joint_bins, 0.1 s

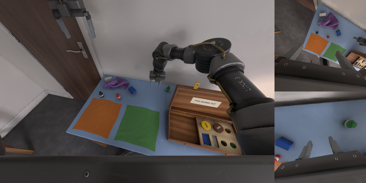R joints 94 8 -116 61 -69 16 149, 633 -147 94, -1 0 -100, -7 -100 0, 55. L joints 137 6 -147 57 -84 64 119, 601 265 469, 0 0 -100, 0 -100 0, 110. Torso joints 733. Base. Head 0 52. Camera 126 0 642, 62 0 -78, 0 -100 0

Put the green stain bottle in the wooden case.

127 135 128 129 128 126 128 128 128 128 128 128 128 128 128 255 128 128 128 128 128 128
